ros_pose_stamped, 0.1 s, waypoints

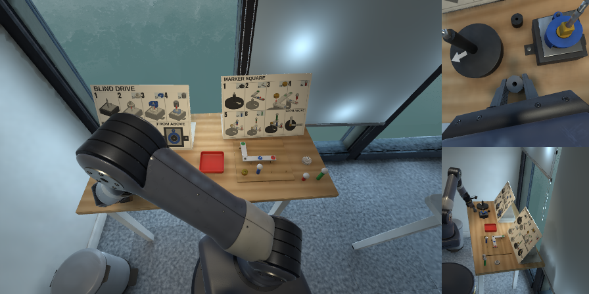R 419 397 23, 49 -1 -87, -4 -100 -1, 31. Head -14 52. Camera 13 137 719, 60 -15 -79, -24 -97 0
pose: {position: {x: 0.4195, y: 0.3971, z: 0.0228}, orientation: {x: 0.967, y: -0.023, z: 0.252, w: 0.000}}
gripper: {position: 0.0313}
head: {pan: -0.245, tilt: 0.908}

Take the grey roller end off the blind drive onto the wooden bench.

pose: {position: {x: 0.4195, y: 0.3967, z: 0.0237}, orientation: {x: 0.967, y: -0.023, z: 0.252, w: 0.000}}
gripper: {position: 0.0463}
head: {pan: -0.237, tilt: 0.908}
